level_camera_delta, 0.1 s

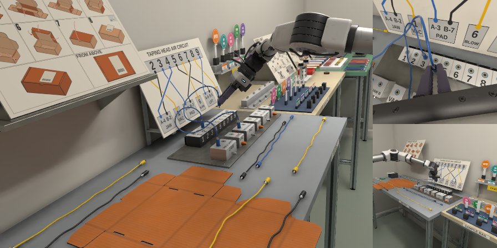R 101 322 1262, -70 71 0, 0 -1 100, 10. Base. Camera 458, -3 30 95, 100 9 0

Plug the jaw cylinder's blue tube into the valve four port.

R499511500500500500490 B500500500
